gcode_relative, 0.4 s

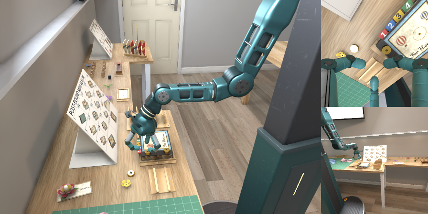R 165 414 90, 0 -1 -100, 0 -100 1, 41, tips 0 -29 136, 25 14 137, -25 14 136. Base. Camera -529 586 709, 81 -27 -52, -31 -95 1

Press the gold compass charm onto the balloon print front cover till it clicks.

G91 G1 X-22.4 Y58.6 Z1.5 A0.2 B-0.1 C4.1 S41.2
